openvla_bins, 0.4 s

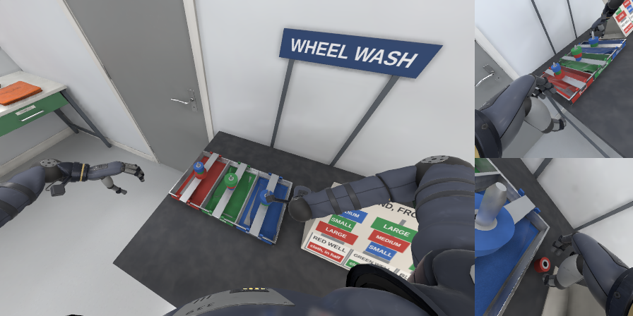R 261 191 705, 23 61 76, 36 -77 52, 51, tips 15 14 125, 24 80 125, 6 80 126, -10 40 67, -22 39 60. L -402 103 629, 35 64 68, -75 63 -20, 60, tips 15 -9 124, 21 -84 125, 4 -84 125, -13 -84 122, -27 -86 109. Base. Head -8 50. Camera 715, 0 -64 -77

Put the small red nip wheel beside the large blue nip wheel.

128 133 134 130 128 128 136 128 128 128 128 128 128 128 128 128 128 128 128 128 128 128 128 128 128 128 128 128 158 128 128 128 128 128 128 128 128 128 128 128 128 128 128 128 128 128 128 128 128
